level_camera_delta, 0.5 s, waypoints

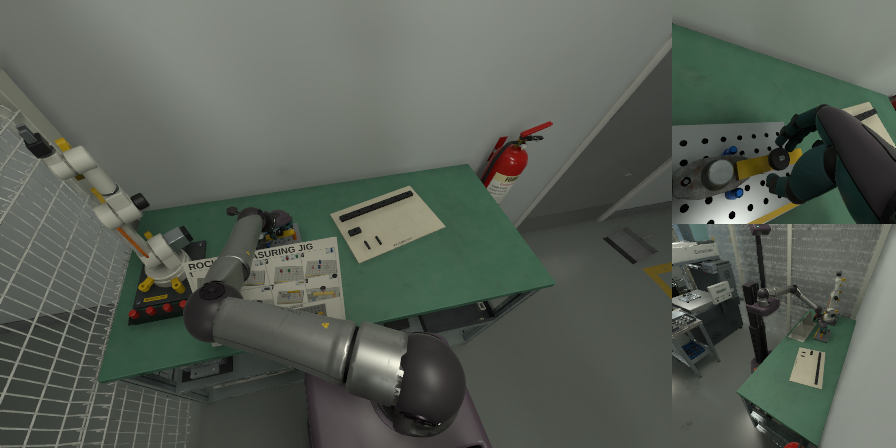R -206 837 601, 0 100 0, 40 0 92, 35, tips 15 21 125, 23 72 125, 6 72 125, -10 40 66, -22 40 59. Base. Head -11 53. Camera 927, 0 80 61, 100 0 0

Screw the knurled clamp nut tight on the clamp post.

R503502499500431500501t500500500i500499500m500500500r500500500l500500499 B500500500
